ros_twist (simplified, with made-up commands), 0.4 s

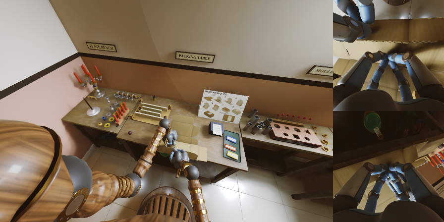R 465 39 840, 60 44 -67, 44 52 73, 11, tips 0 -15 180, 15 0 179, 0 16 179, -15 1 179. L 563 80 802, 1 -24 -97, -71 68 -17, 9, tips 0 13 178, 15 0 178, 0 -15 179, -13 1 178. Base. Camera 106 20 1755, 64 16 -75, 24 -97 0

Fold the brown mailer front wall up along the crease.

right_twist: {linear: {x: -0.127, y: -0.131, z: 0.003}, angular: {x: 0.24, y: 0.22, z: 0.14}}
right_gripper: {position: 0.010}
right_thumb: {thumb_x: 0.000, thumb_y: 0.003, thumb_z: -0.001}
right_index: {index_x: 0.000, index_y: 0.000, index_z: 0.000}
right_middle: {middle_x: 0.000, middle_y: 0.000, middle_z: 0.000}
right_ring: {ring_x: 0.001, ring_y: -0.003, ring_z: -0.001}
left_twist: {linear: {x: -0.001, y: -0.002, z: 0.001}, angular: {x: 0.00, y: 0.00, z: 0.00}}
left_gripper: {position: 0.031}
left_thumb: {thumb_x: 0.000, thumb_y: 0.003, thumb_z: 0.000}
left_index: {index_x: 0.000, index_y: 0.000, index_z: 0.000}
left_middle: {middle_x: 0.000, middle_y: 0.000, middle_z: 0.000}
left_ring: {ring_x: -0.004, ring_y: -0.002, ring_z: 0.003}
cmd_vel: {linear: {x: 0.000, y: 0.000}, angular: {z: 0.000}}
